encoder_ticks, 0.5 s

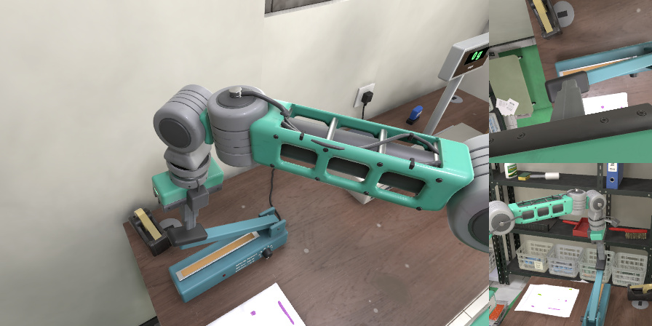R joints -37 49 -2 49 0 76 35, 592 403 1000, 11 8 -99, 3 -100 -8, 0. Torso joints 495. Camera 229 495 1503, 62 -38 -69, -52 -86 1
1624,2611,2025,2604,2051,2910,2449,0,495

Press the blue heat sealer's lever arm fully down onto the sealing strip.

1606,2653,2049,2600,2057,2847,2462,0,495
